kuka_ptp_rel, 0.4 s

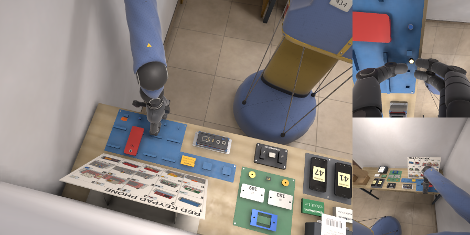R joints 114 59 -130 106 -70 7 -59, 694 -478 18, -2 0 -100, -98 -22 2, 14, tips 0 -19 158, 15 18 160, -15 18 160. Torso joints 616. Base. Camera 1007 -214 1012, -33 -20 -92, -46 89 -3

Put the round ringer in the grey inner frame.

PTP_REL {A1 -1.82, A2 0.21, A3 1.38, A4 -0.24, A5 -0.07, A6 -0.90, A7 -0.13}
